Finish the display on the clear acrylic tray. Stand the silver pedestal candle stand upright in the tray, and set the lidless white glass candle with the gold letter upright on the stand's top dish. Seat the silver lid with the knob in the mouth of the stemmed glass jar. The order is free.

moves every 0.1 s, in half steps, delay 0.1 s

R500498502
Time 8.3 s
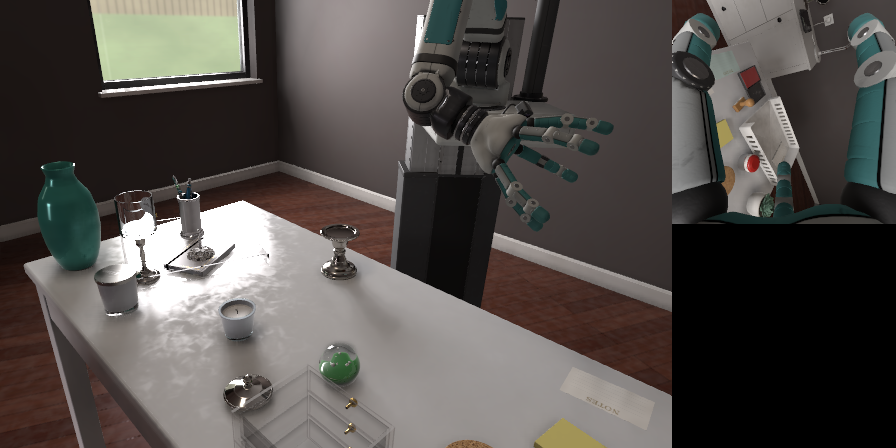C524 R587552417578535448452479415158t500410647i585472647m553573647r447573647l415472647e565449505

R494500502502502500500t500504500i496501500m498497500r502497500l504501500
R484504501506504498500t500507500i493502500m496494500r504494500l507502500
R474510500510508499500t500510500i491503500m494492500r506492500l509503500
R464514497514512497500t500510500i491503500m494492500r506492500l509503500
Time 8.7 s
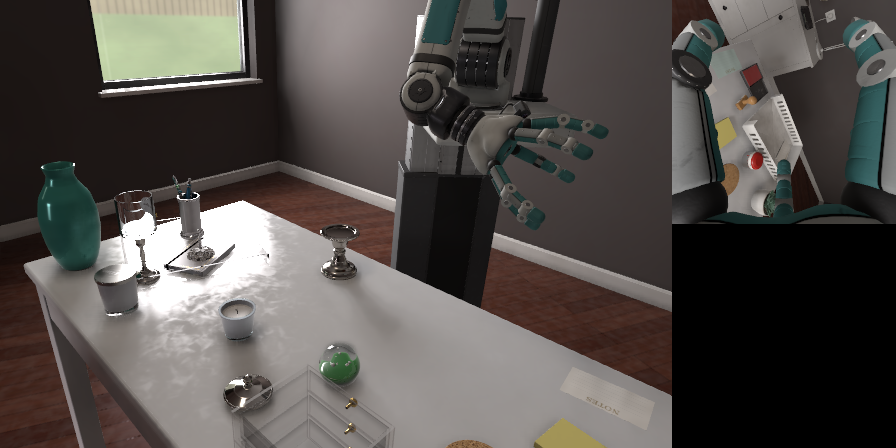C524 R585553417577536447450482415152t500416647i580474647m549568647r451568647l420474647e564449505

R456516496518514497500t500508500i490503500m494492500r506492500l510503500
R446522496522516498500t500506500i490503500m494492500r506492500l510503500
R440524495524520496500t500505500i490504500m494491500r506491500l510504500
R436526493526524496500t500506500i490504500m494491500r506491500l510504500
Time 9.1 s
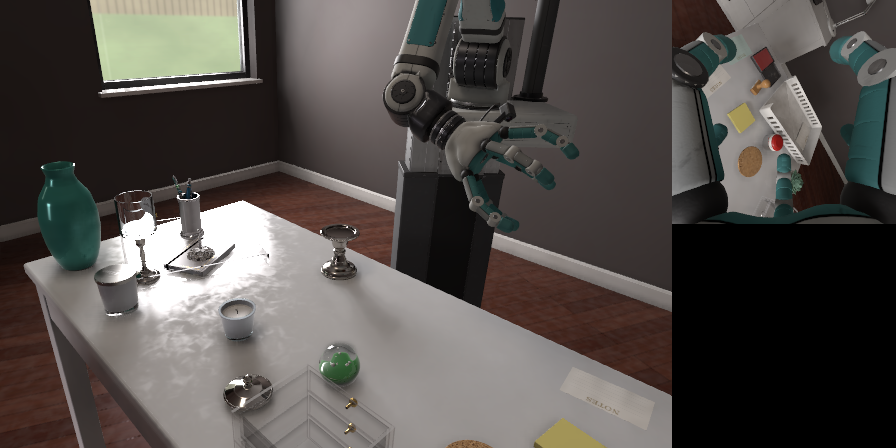C524 R574558415571543445440496420128t500426647i568478647m542558647r458558647l432478647e561450504

R436526493524524496500t500507500i490504500m494491500r506491500l510504500
R436526493524524496500t500507500i490503500m493491500r507491500l510503500
R436528495525524494500t500508500i489503500m493491500r507491500l511503500
R438528493523526494500t500508500i489503500m493491500r507491500l511503500
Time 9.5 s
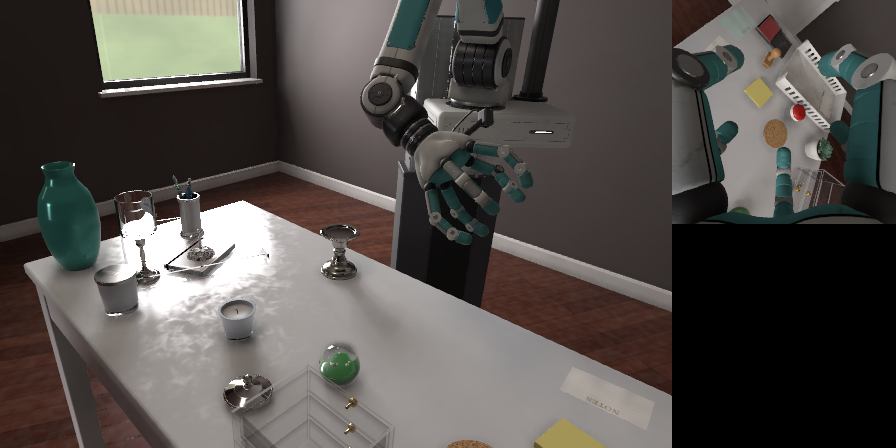C524 R559565413563552442427513433105t500435647i556482647m534547647r466547647l444482647e556453503

R438530493520528496500t500509500i489504500m493491500r507491500l511504500
R438528493520528496500t500508500i489504500m493491500r507491500l511504500
R436528495520528496500t500509500i489504500m493490500r507490500l511504500
R438528495518528495500t500510500i494502500m497495500r503495500l506502500
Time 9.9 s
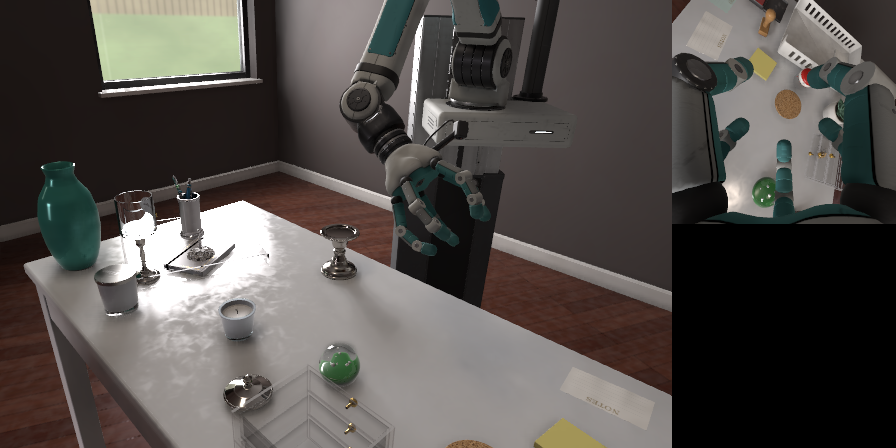C524 R545572411553559439416527453080t500445647i543486647m526536647r474536647l457486647e551456502

R438528493519528493500t500511500i494502500m497495500r503495500l506502500
R438530493519528493500t500511500
R438530493516530495500t500502499i497501499m498498499r502498499l503501499
R438530495514530495500t500509497i487504495m491489495r509489495l513504495
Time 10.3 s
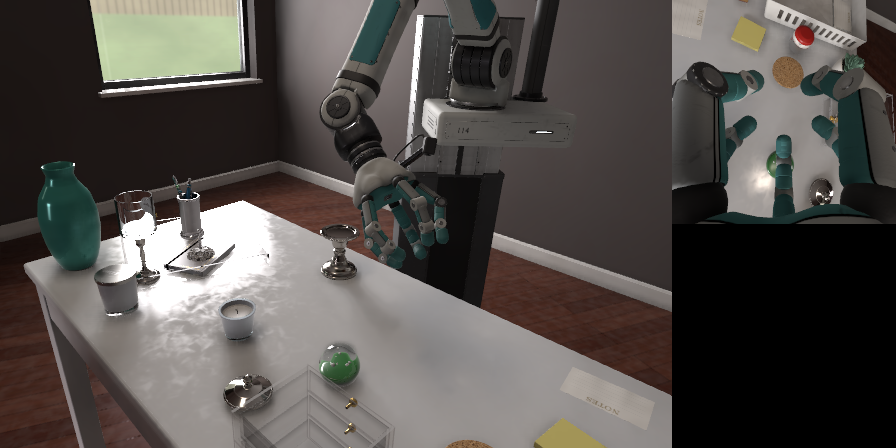C524 R530579409543565438410536476062t500459647i536489647m522531647r478531647l464489647e546461500

R438530495515532493500t500503500i499500500m499499500r501499500l501500500
R438530493515532493500t500504501i502499501l498499501
R440532493512532495500t500502500i498500500m499498500r501498500l502500500
R440532493512532495500t500501501i503499501m502502501r498502501l497499501
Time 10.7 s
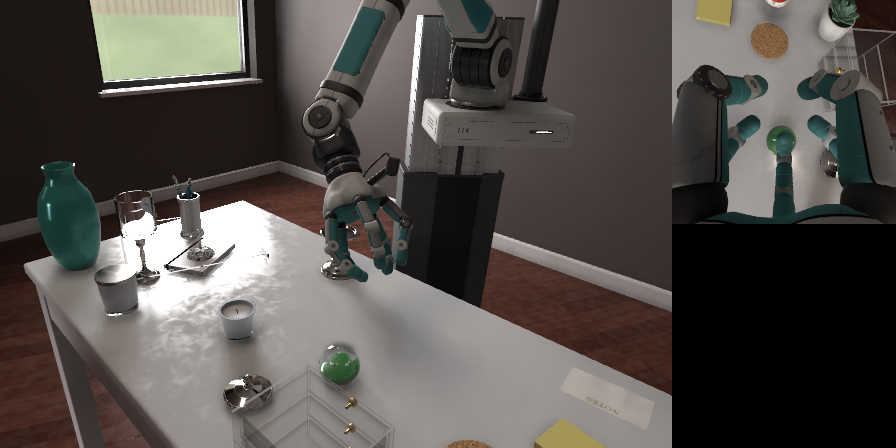C524 R516587407531571436409542503055t500463647i533489646m520528646r480528646l467489646e542466498

R438530493510532495500t500500501
R440532495510532495500t500499500i504499501l496499501
R440532495508532495500m501502500r499502500
R440532493508534495500
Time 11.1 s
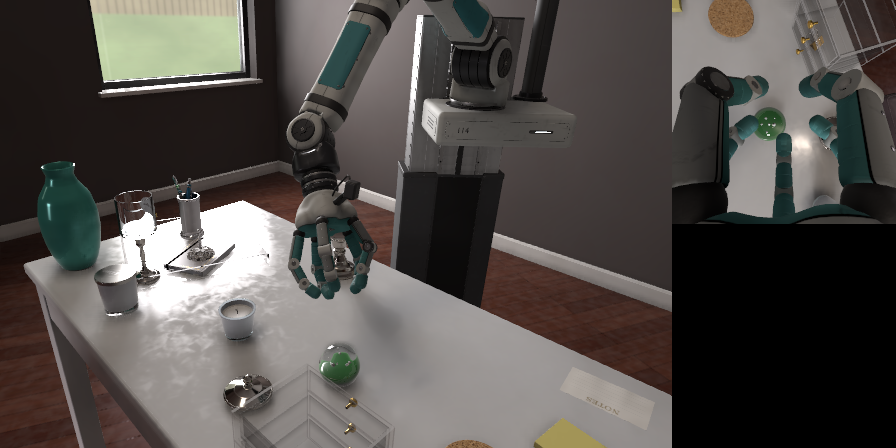C524 R502595405519575437415545528056t500463647i534489647m521529647r479529647l466489647e537472496

R440532493506534494500
R440532493506534494500
R440532493504534494500
R440532493504534494500
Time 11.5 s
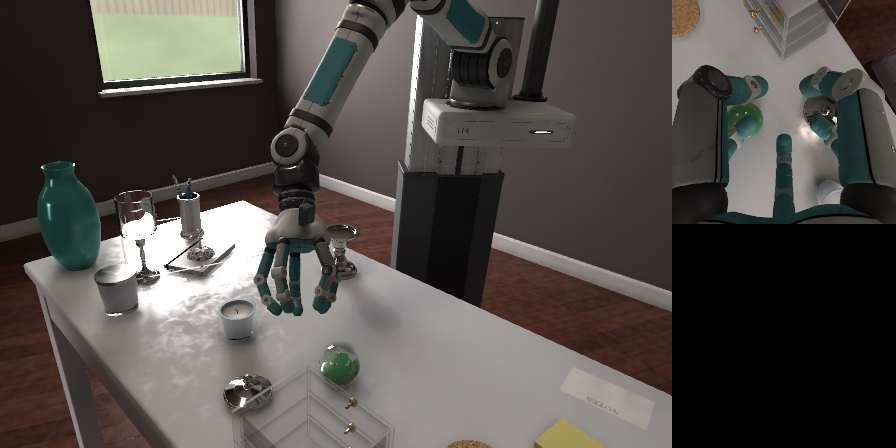C524 R487602403507578438428547551057t500463646i535489647m521530647r479530647l465489647e533479494

R444532494502532496500
R448528494502530496500
R458524497502526496500
R466518497500520498500
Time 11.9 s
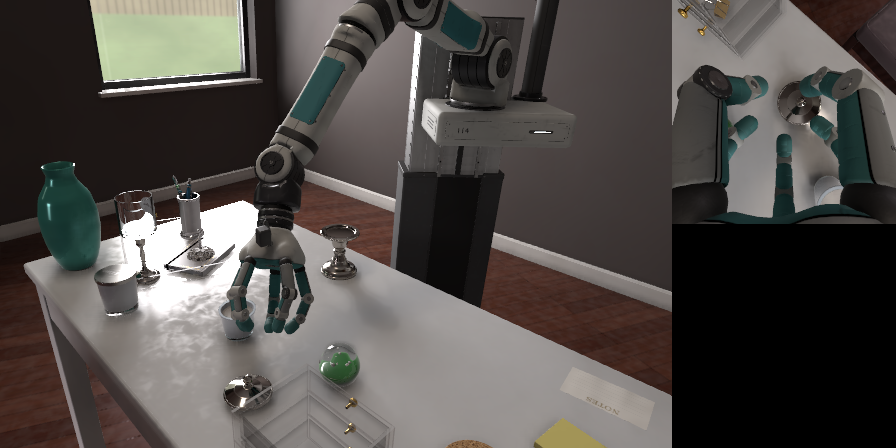C524 R476609401497579439443549566057t500463646i535489647m521530647r479530647l465489647e529488491

R476514498500514500500
R484508499500510500500
R492504499500506500500
hold
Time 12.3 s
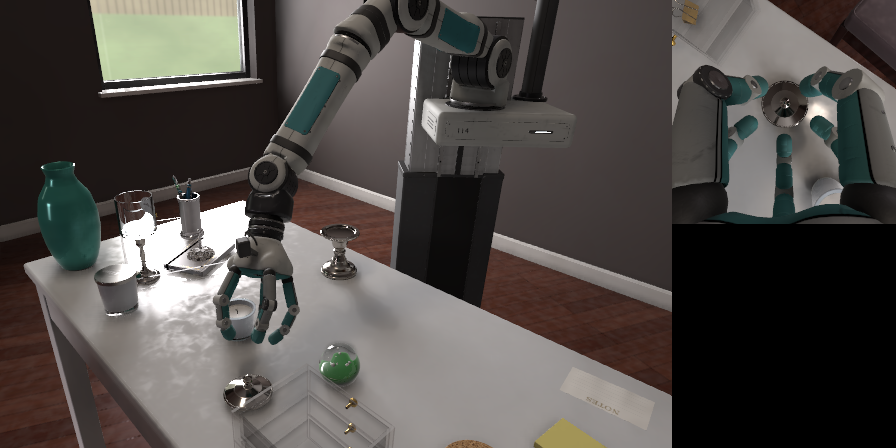C524 R469613400491580440452549573057t500463646i535489647m521530647r479530647l465489647e528493490

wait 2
R502496502
hold
R504494504
R504494504
hold
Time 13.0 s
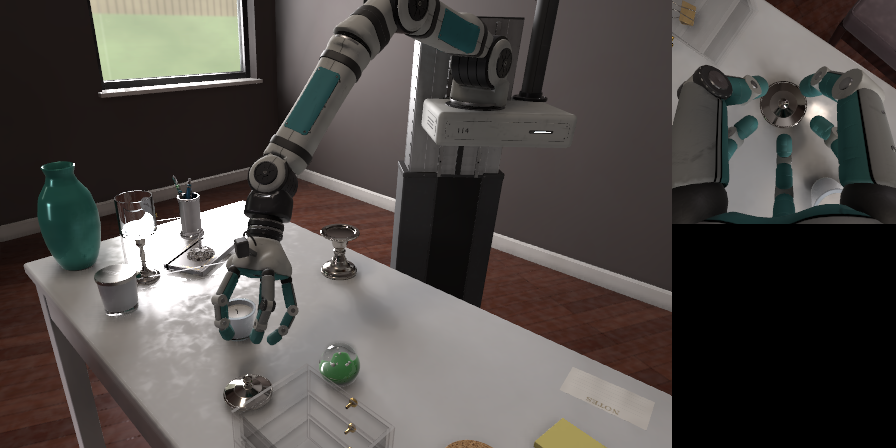C524 R469613400490580440453549573057t500463646i535489647m521530647r479530647l465489647e528493490

hold
Rt500511500i492503500m495493500r504494501l508503500
hold
Rt500508500i492503500m495493500r509488494l508503500
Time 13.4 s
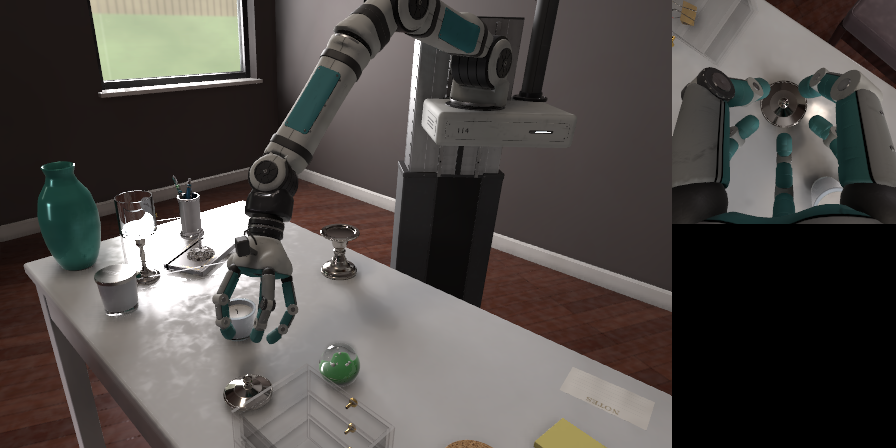C524 R469613401490580440453549573049t500469647i532490647m519527647r480527647l468490647e528493491

Rr509488494
Rr509488493
Rr508489492
Ri499500500r508489492l501500500
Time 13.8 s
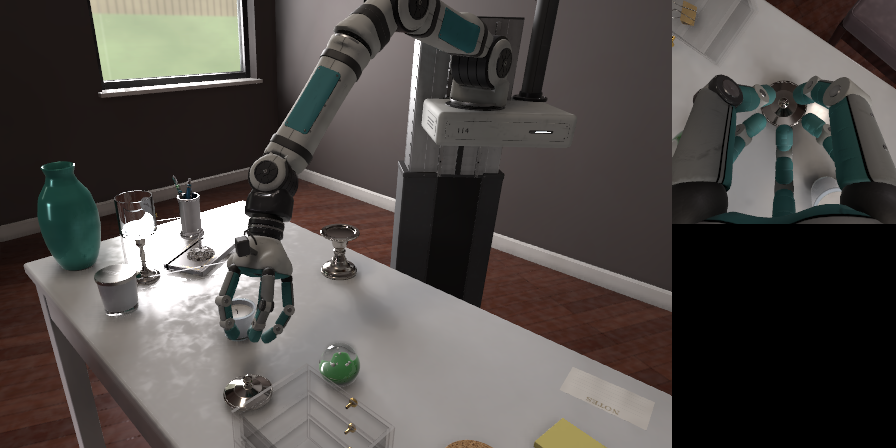C524 R469613401490580440453549573031t500473646i526492647m516522647r490514641l474492647e528493491

Rr507489491
Rr507490490
Rr507491490
Rr507491489
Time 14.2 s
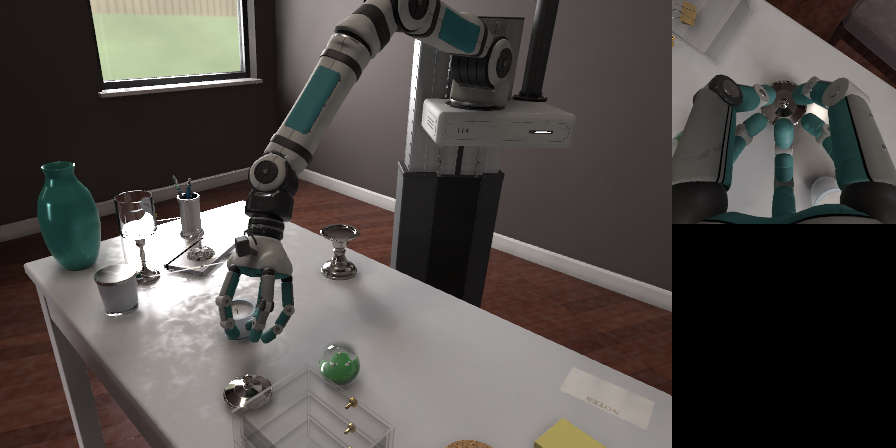C524 R469613401490580440453549573020t500473646i525492647m516522647r499501629l475492647e528493491

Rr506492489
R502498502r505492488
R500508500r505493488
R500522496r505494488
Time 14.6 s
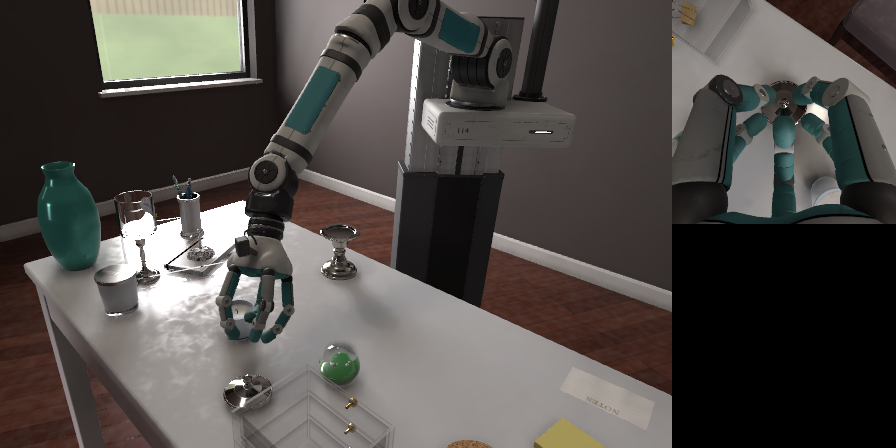C524 R469613401490580440453549573026t500473646i525492647m516522647r506492618l475492647e528493491

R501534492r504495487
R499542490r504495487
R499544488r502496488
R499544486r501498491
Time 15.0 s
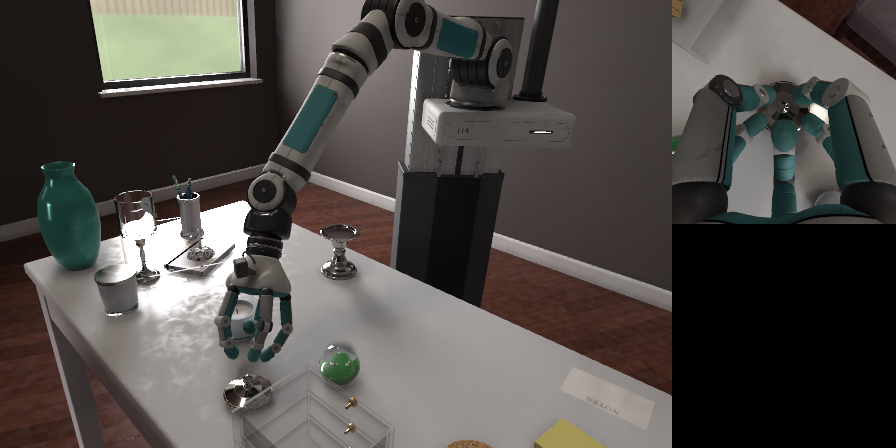C524 R469622398490580441453549573032t500473646i525492647m516522647r512484601l475492647e527500489

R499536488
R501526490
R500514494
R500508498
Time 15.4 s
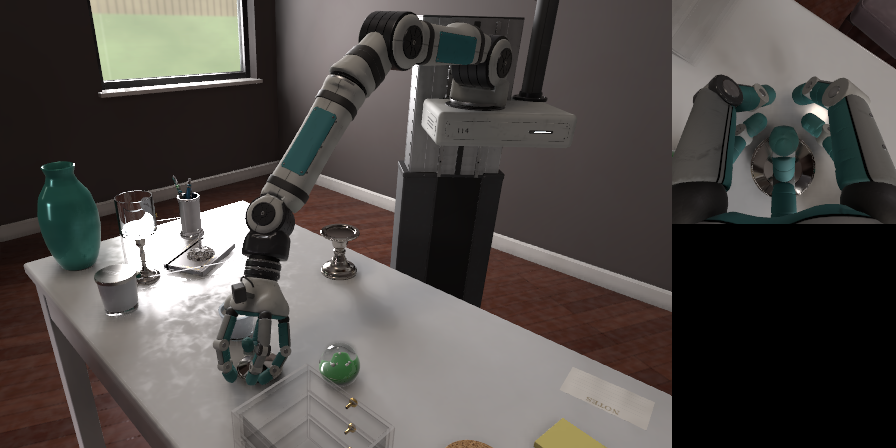C524 R468630395490580440453549573033t500473646i525492647m516522647r512483594l475492647e526509487

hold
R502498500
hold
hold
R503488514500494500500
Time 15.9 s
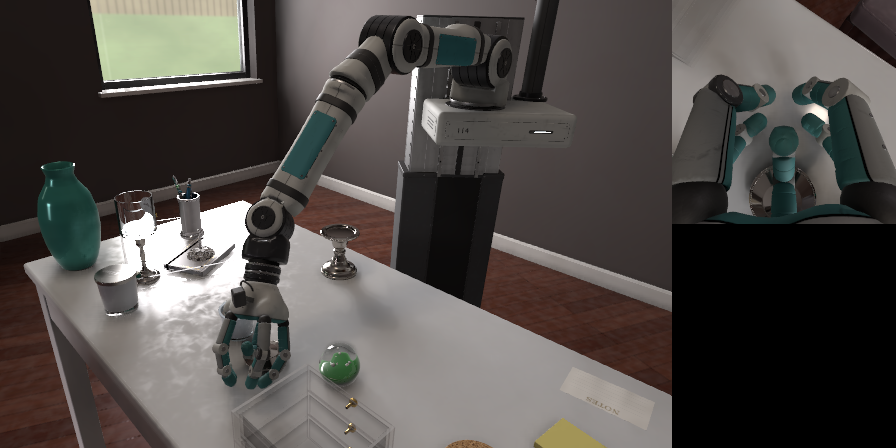C524 R468630395490580440453549573033t500473646i525492647m516522647r512483594l475492647e526511486

R506478527504488500500
R505470535506482498500
R507472541508476499500
R506478551510470501500
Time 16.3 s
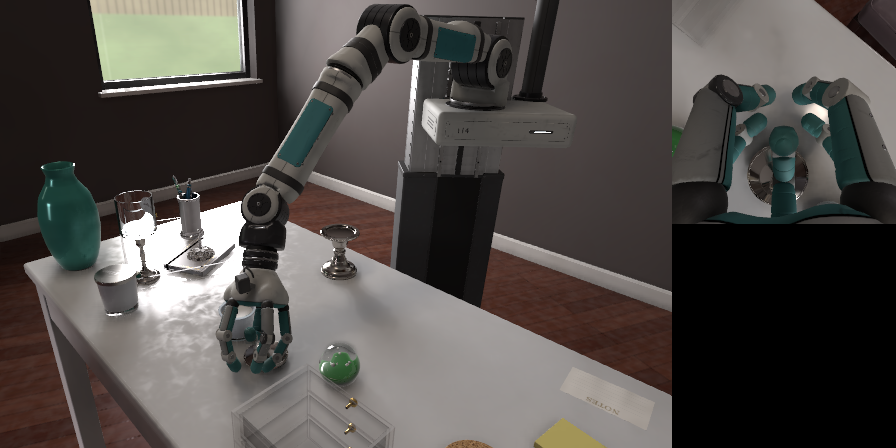C524 R469626401497582442445547569033t500473646i525492647m516522647r512483594l475492647e525506488

R510484555510466501500
R509488557510466501500
R510492555512468501500
R508502547510472501500
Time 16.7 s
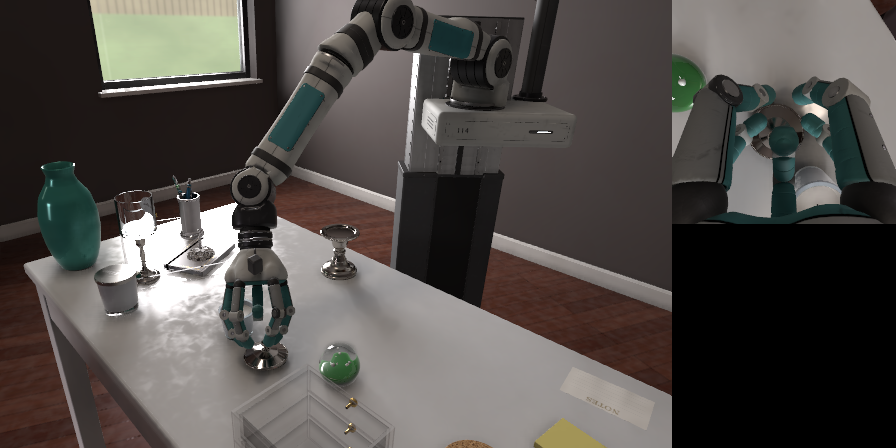C524 R471624413509586449429541557033t500473646i525492647m516522647r512483594l475492647e522501493

R507514535508476501500
R507524517
R504526500502496500500
R504522496
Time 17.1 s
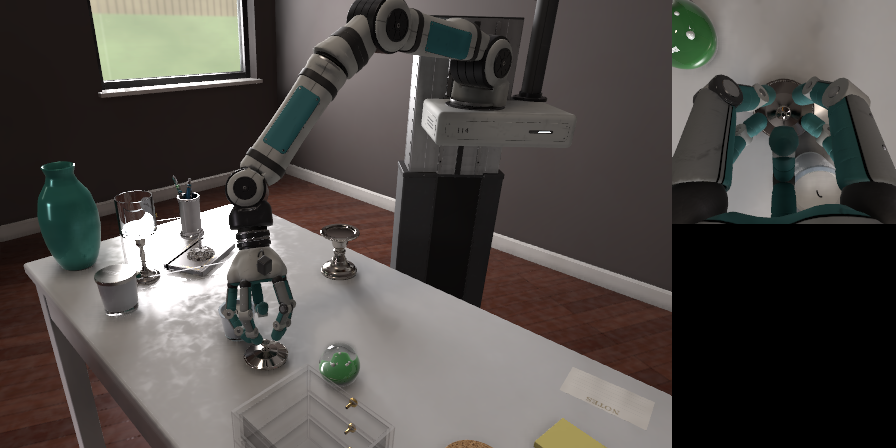C524 R472628418515588455421538548033t500473646i525492647m516522647r512483594l475492647e520502495

R502512496
hold
hold
R502498502
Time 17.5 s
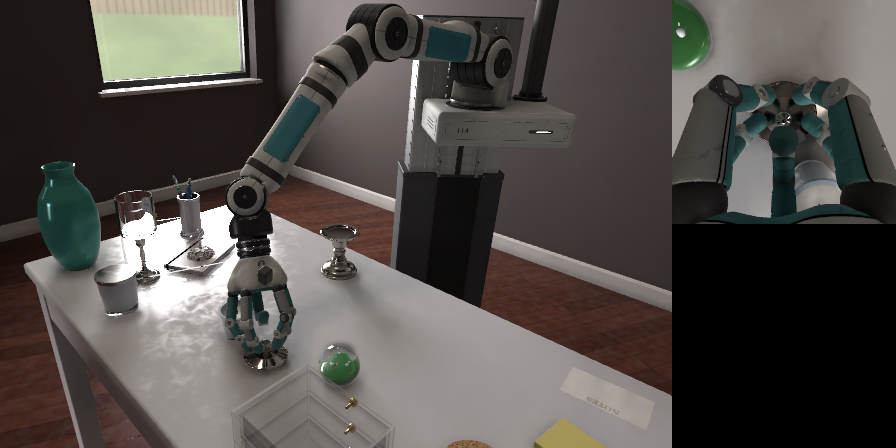C524 R472630418516588456421538548033t500473646i525492647m516522647r512483594l475492647e520506494

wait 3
Rt500511501i493502501m496494501l507502501
hold
Rt500510499i493502500m496494500l507502500
Rt500505499i493502499m496494500l507502500
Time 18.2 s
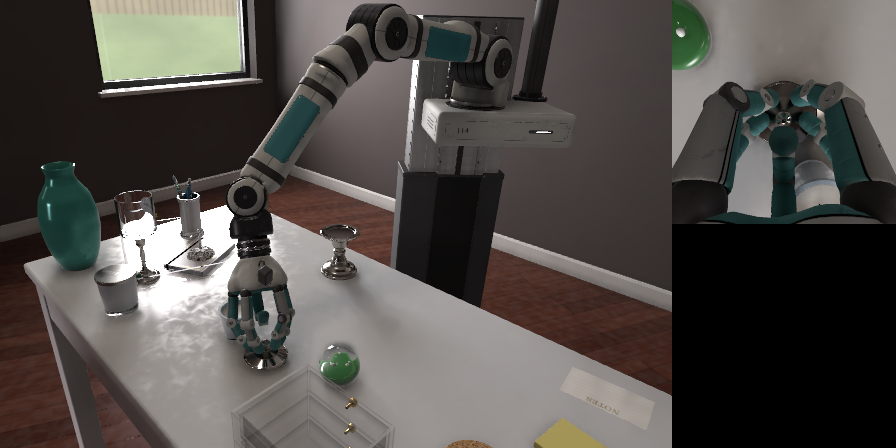C524 R472631418516588456421538548025t500481648i521493648m513518648r512483594l479493648e520506494

Ri492503499m496494500l507502500
Ri494502499m496494499l507502499
Rm496494499l507503499
Rm495495499l507503499
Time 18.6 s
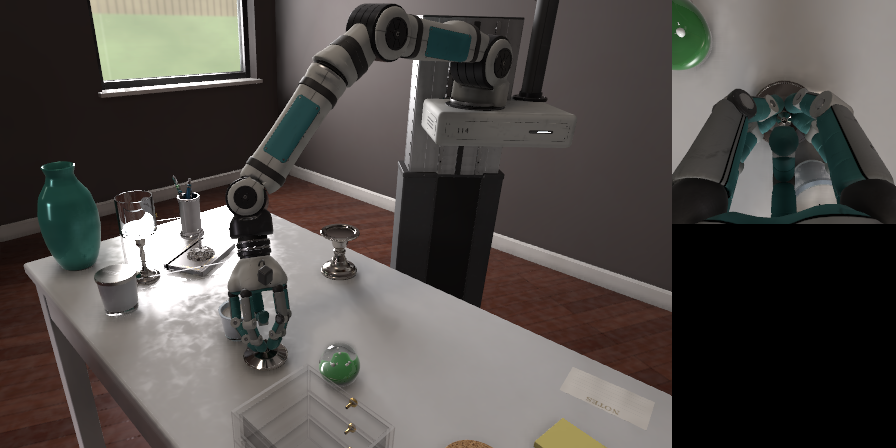C524 R472631418516588456421538548017t500486647i513496647m509512648r512483594l486495648e520506494

Rm495495499
Rm494495499l509505497
Ri498501499m492494497l509505496
Ri497501499
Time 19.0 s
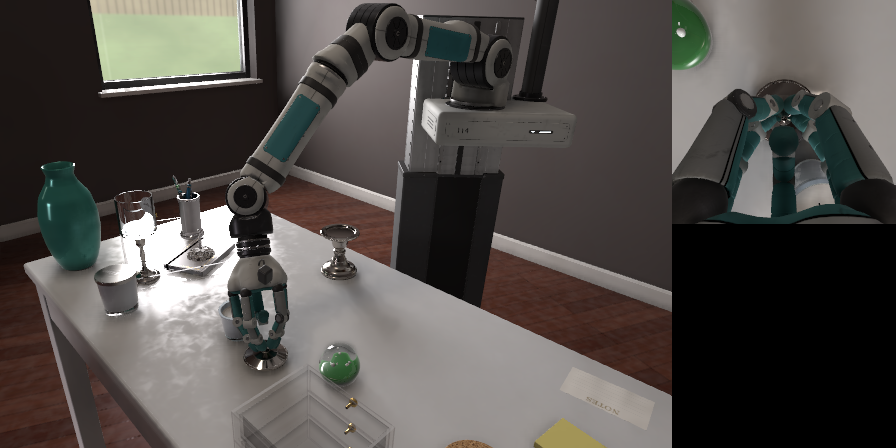C524 R472630418516588456421538548017t500486647i512496647m509511650r512483594l487495650e520506494

R502498500i496501499
R504488502
R504476502
R502464502
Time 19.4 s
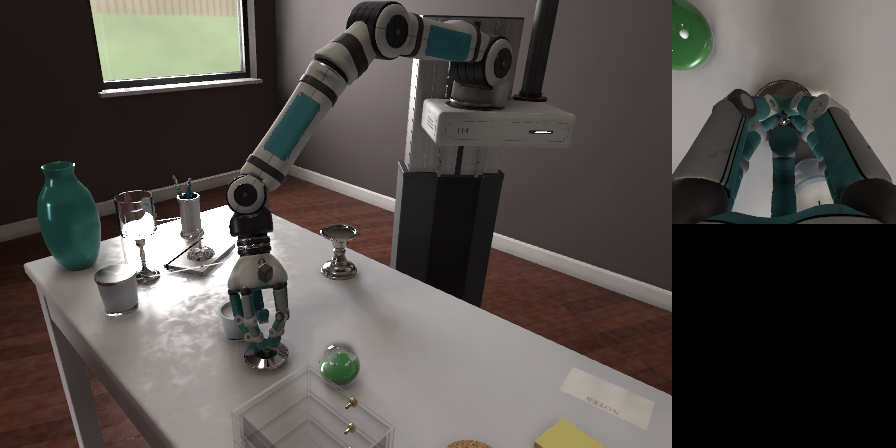C524 R472629418516588456421538548017t500486647i511496647m508512651r512483594l487495651e520505494

R500458500
R502462502
R502468502
R502482502
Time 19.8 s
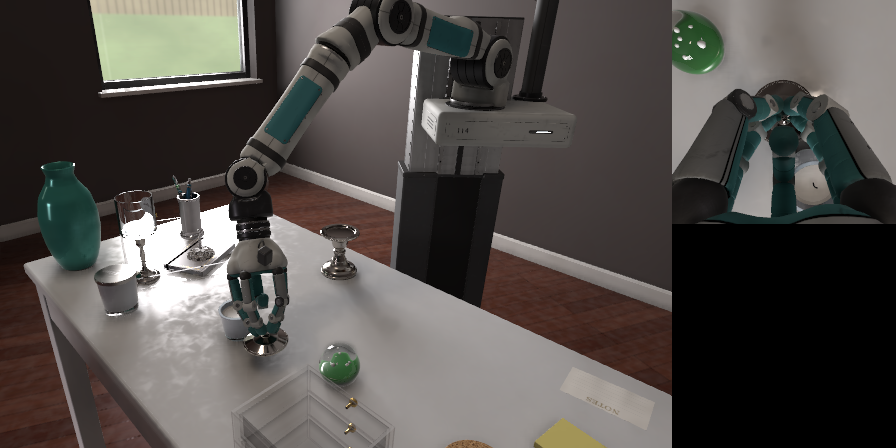C524 R472621418515588456421538548017t500486647i511497647m508512651r512483594l487495651e521499495

hold
R502498502
hold
R502494502
R498482498
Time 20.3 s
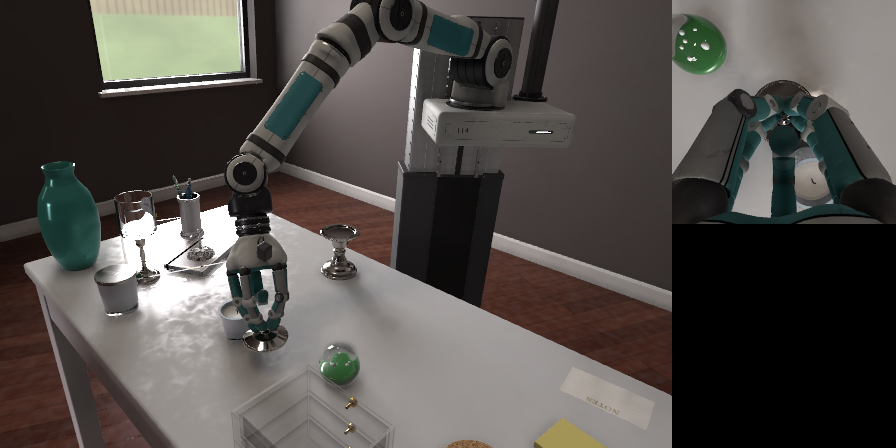C524 R472620418516588456421538548017t500486647i511497647m508512651r512483594l487495651e522497495

R494468496
R491452491
R485440489500502500500
R474428500500508500500
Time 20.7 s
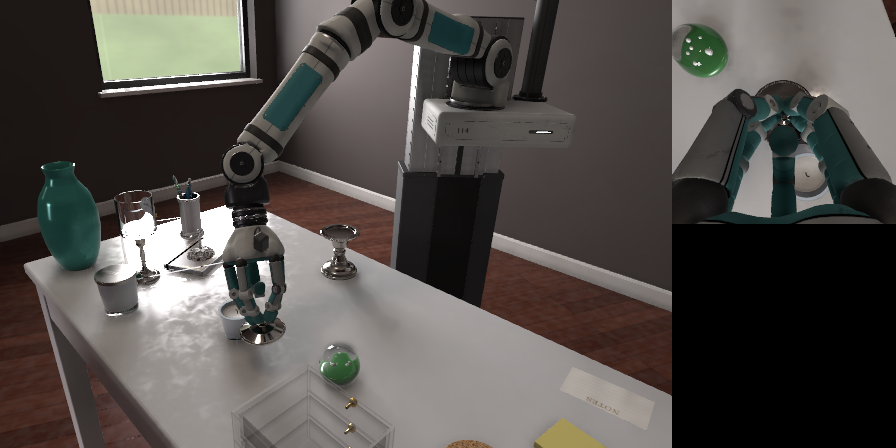C524 R471614416516588456421538548017t500486647i511497647m508512651r512483594l487495651e522495495

R463422517500514500500
R455424539500522500500
R450430554500528500500
R447436564500532500500
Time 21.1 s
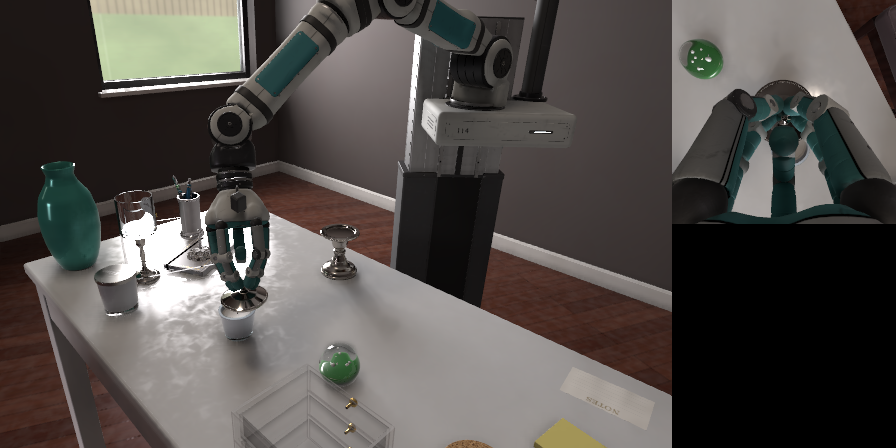C524 R463598419511588454427538556017t500486647i511497647m508512651r512483594l487495651e523486500

R449440566500534500500
R448444568500534500500
R448446570500534500500
R448450572500534500500
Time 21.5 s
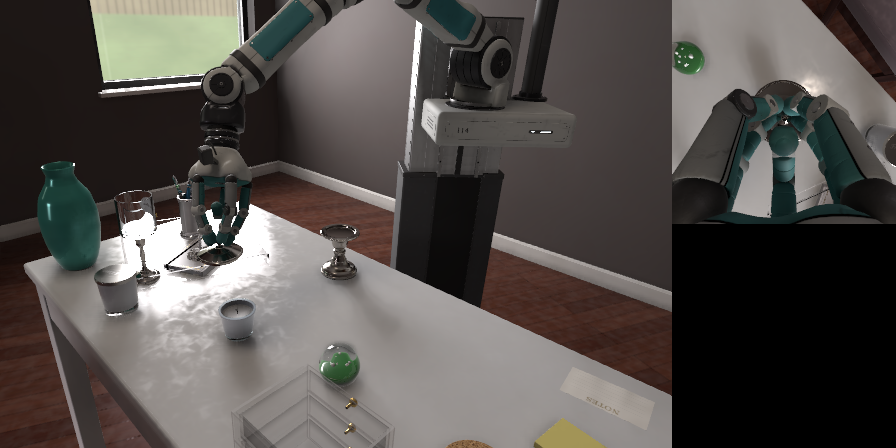C524 R450585433499588453443538573017t500486647i511497647m508512651r512483594l487495651e523475509

R446454572502534500500
R446460570502534500500
R446462568500534500500
R446468568500534502500
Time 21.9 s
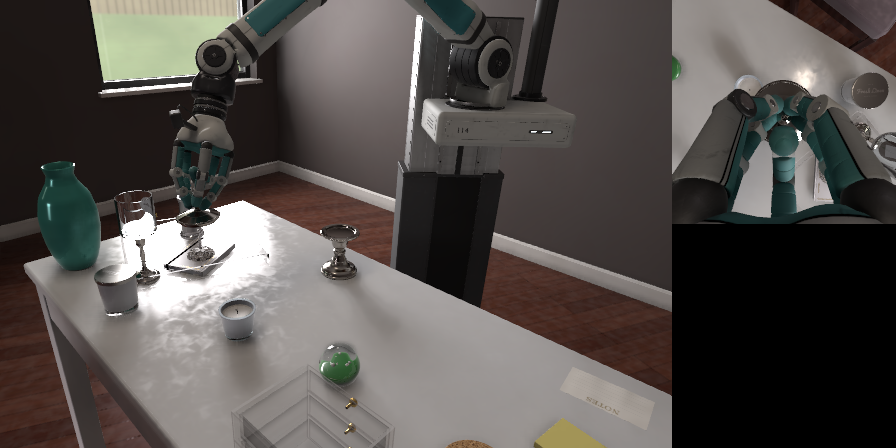C524 R437575449487588455465538585017t500486647i511497647m508512651r512483594l487495651e524469517

R444472568502534502500
R444478568502536500500
R443484566500534500500
R447490560500532500500
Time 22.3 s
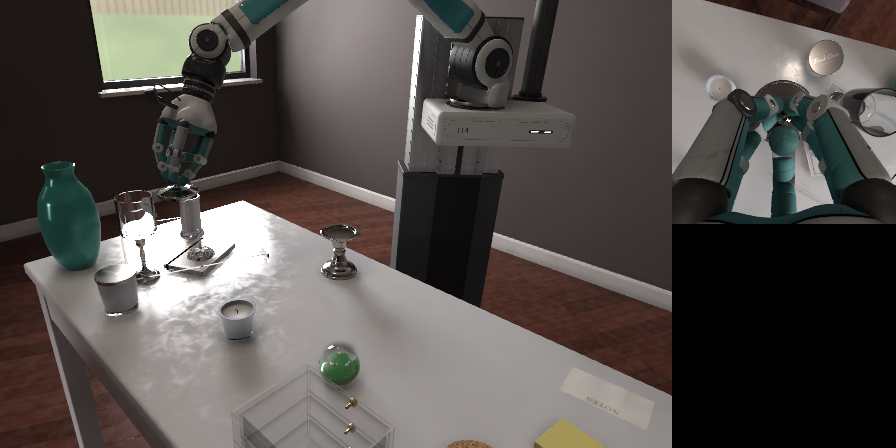C524 R424570464475588460489538592017t500486647i511497647m508512651r512483594l487495651e523467523

R454496552500528500500
R463500541500524502500
R471502534502518502500
R480498524502512502500
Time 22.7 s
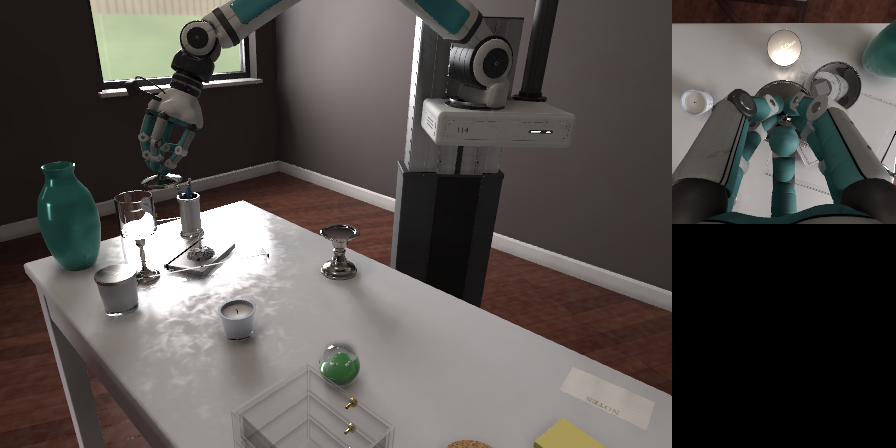C524 R412569476467588466509539592017t500486647i511497647m508512651r512483594l487495651e520469527

R487500517500508500500
R493500509500506500500
hold
hold
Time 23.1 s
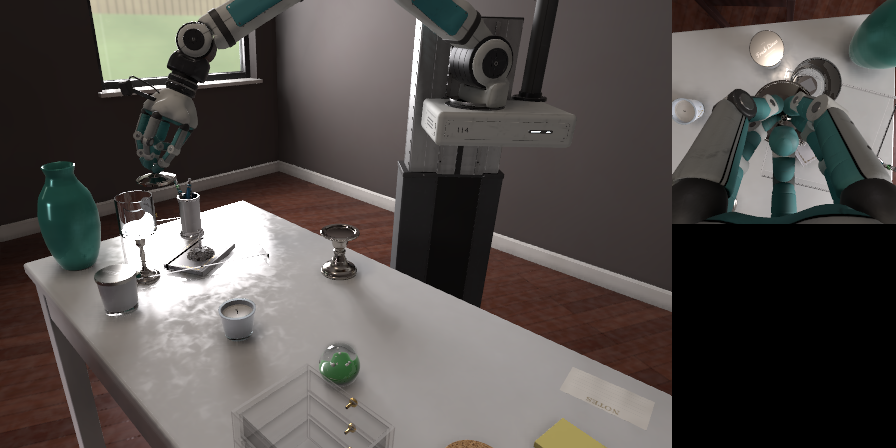C524 R409570480465588469515538591017t500486647i511497647m508512651r512483594l487495651e518470527

hold
hold
R502498500
R504498498
hold
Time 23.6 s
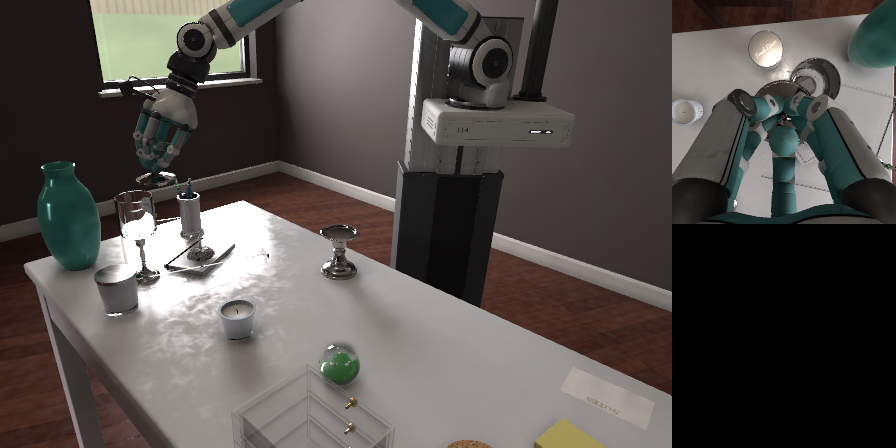C524 R409570479465588469516538591017t500486647i511497647m508512651r512483594l487495651e519470527

hold
R502498502
hold
R494500504
R479502506500500498500
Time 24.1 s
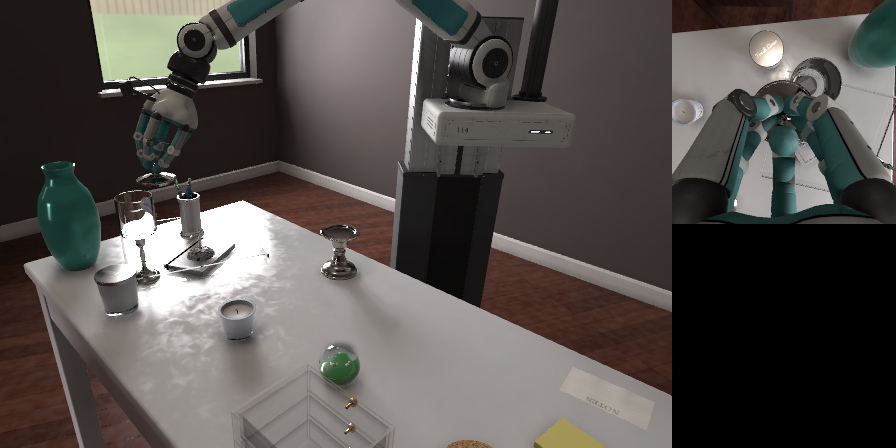C524 R409570479465588469516538591017t500486647i511497647m508512651r512483594l487495651e519470527

R465506511500500496500
R451510514500500494500
R449514514502500494500
R457516513
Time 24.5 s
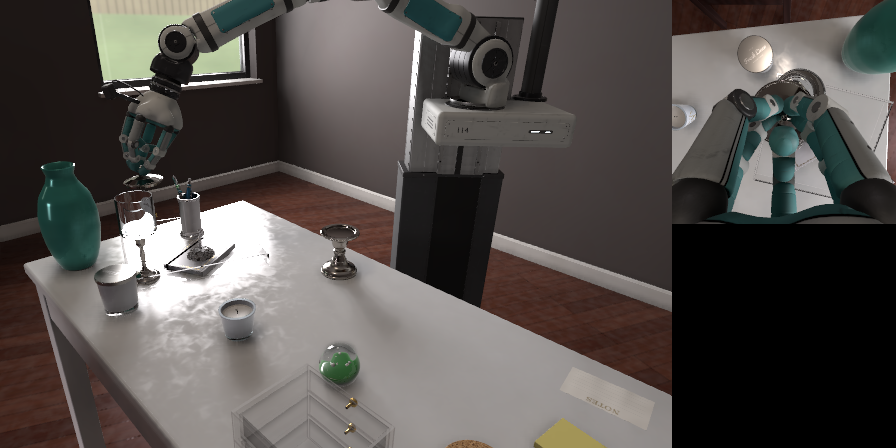C524 R399572482468590470517537592017t500486647i511497647m508512651r512483594l487495651e513479528

R473516510500500498500
R488514505
R498514502
R502514500
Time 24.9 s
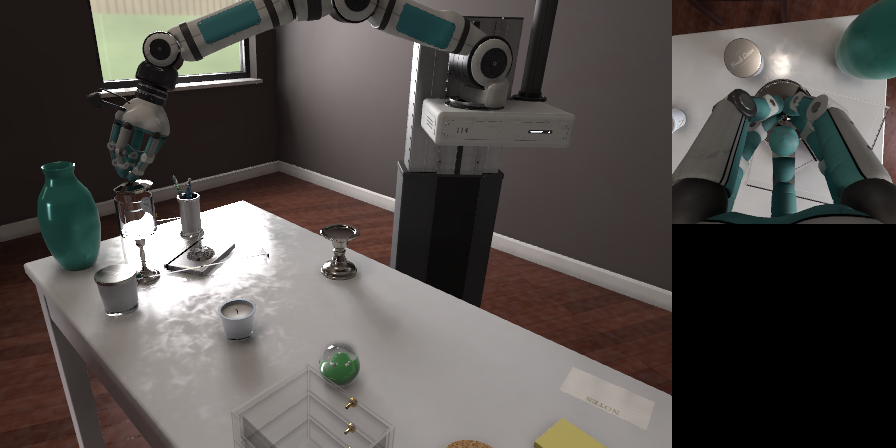C524 R394576483470591471517536592017t500486647i511497647m508512651r512483594l487495651e507490528

R502512500
R502508500
R500504498
R498500496
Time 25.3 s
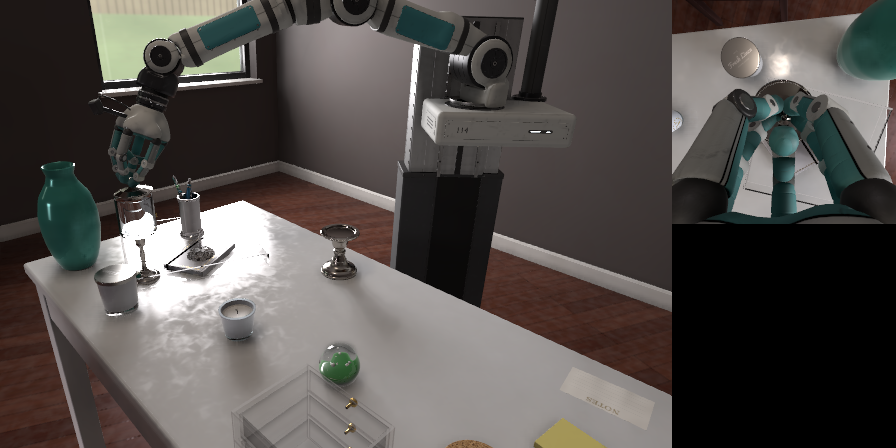C524 R394579483470591471517536592017t500486647i511496647m508512651r512483594l487495651e507491528

R498500496498500502500
R502504500496500506500
R504502504495500508500
R508502505495500508500
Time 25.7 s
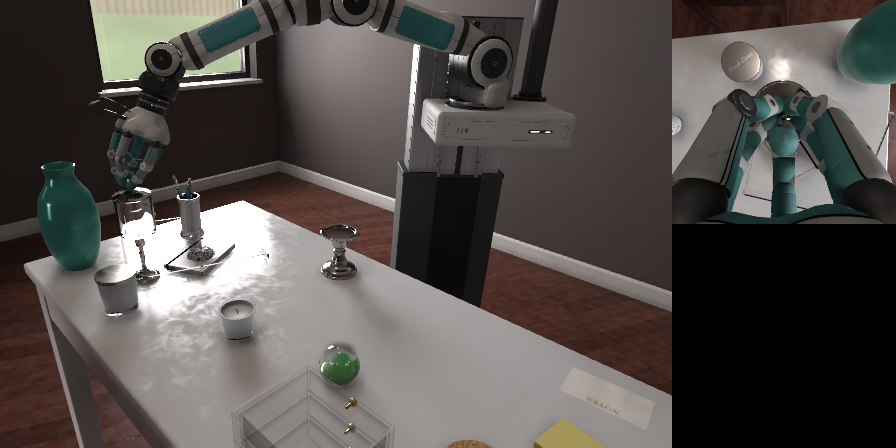C524 R393580482467589469517538591016t500486647i511497647m508512651r512483594l486495651e507491527

R506500504496500506500
hold
hold
hold
Rt500489500i507498501m504506501l493498501
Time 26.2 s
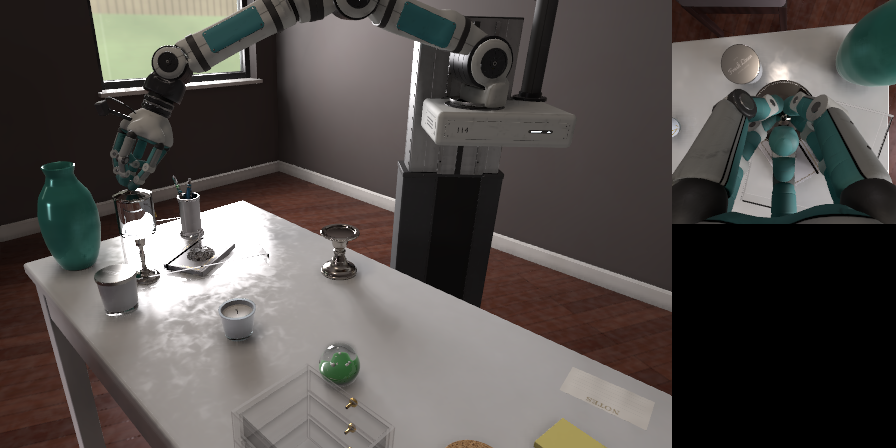C524 R393580483465587467515541590016t500486647i510496647m508512651r512483594l486495651e508488528

hold
Rt500490500m505505501l493498501
Ri507498500m505505500l493498500
Ri507498500m505505500l493498500
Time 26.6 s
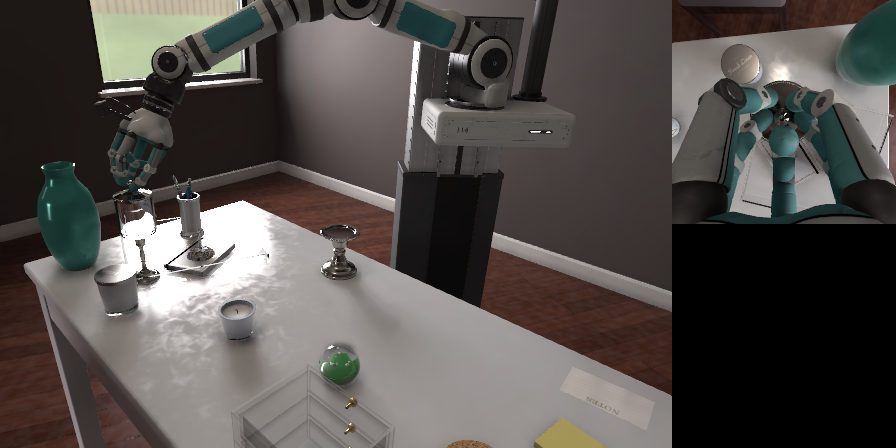C524 R393580483465587467515540590027t500476647i516495648m511517651r512483594l480493651e508488528

Ri507498500m504506500l493498500
Ri505498499m503504499l496499499
Ri503499499
Rm500500498l500500498
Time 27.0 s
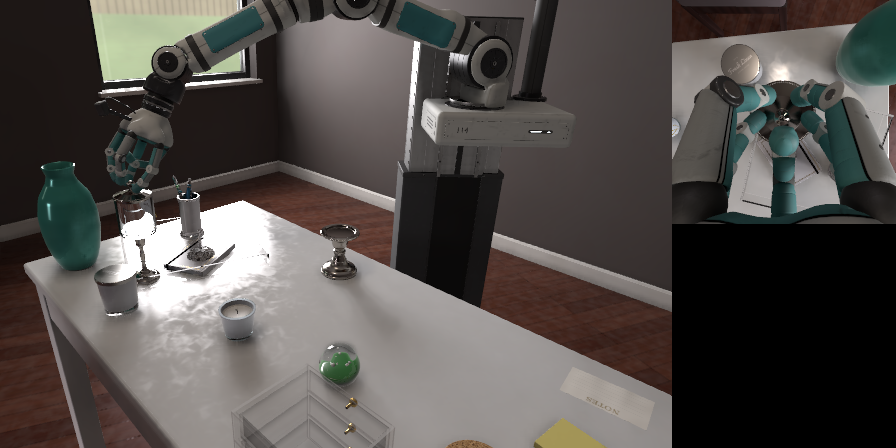C524 R393580483465587467515540590033t500474647i523493647m516522651r512483594l474491651e508488528

Rm499499498l502501498
Rm498498497l502501497
Rl503501498
Rm500500498r494509525l500500498
R506484502t500497500i503499500m503504499r472538552l496499499
R509468507t500493500i507498500m505507500r470541547l492498500
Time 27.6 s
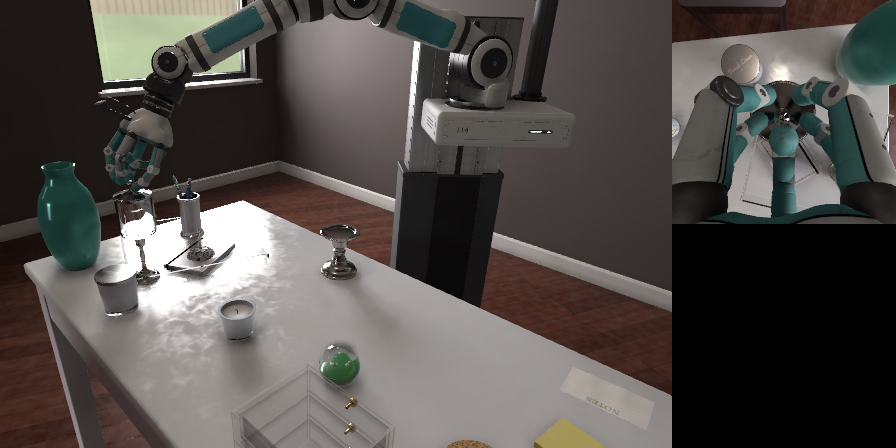C524 R393580483465587467515540590031t500474647i525492647m514520647r511484599l476492647e508488528

R515454511t500490500i510497500m506509500r475535526l490497500
R523448514500498500500t500489500i511496500m507509500r483523508l489496500
R547456518498492500500t500489500i511496500m507509500r489516503l489496500
R572474522498486500500t500489500i511496500m507509500r491513501l489496500
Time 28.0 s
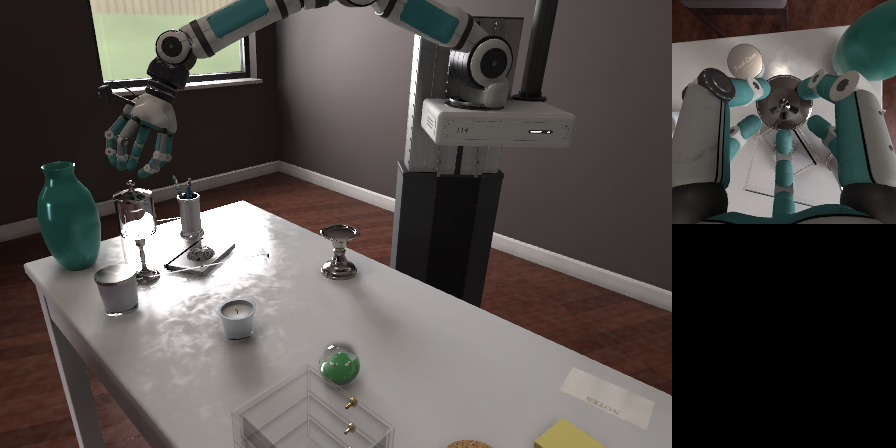C524 R396571485464587466515541590052t500464647i534489646m520529646r482525645l467489647e511480530

R590492523498482502500t500489500i511497500m507510500r492511500l489496500
R597506522498480502500t500489500i511497500m507510500r493510500l489496500
R597516522498478502500t500489500i511496500m507510500r493510500l488496500
R597520520498478502500t500489500i511496500m507509500r493510500l488497500
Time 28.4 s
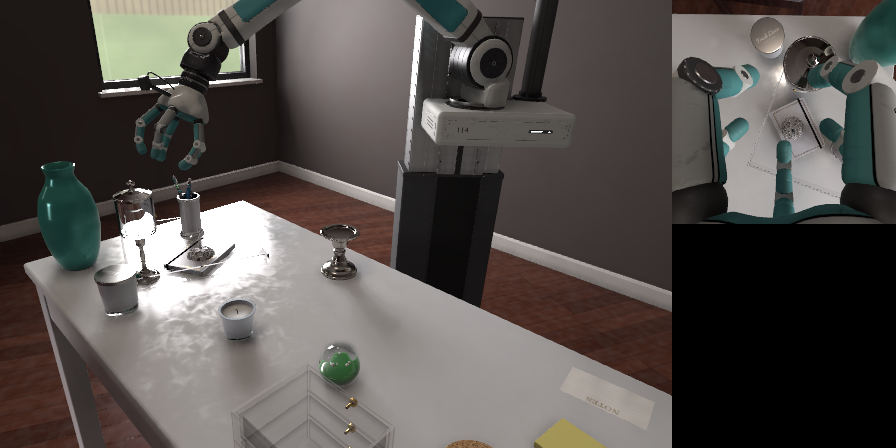C524 R415569490468586461502542591083t500450647i547485647m529540646r471540646l454485647e521464534

R597522522498478502500t500489500i511496500m507509500r493510500l488497500
R597522522498478502500t500489500i511496500m507509500r493509500l489497500
R595524520498480500500i509497500m505507500r495507500l492497500
R595524520498480500500
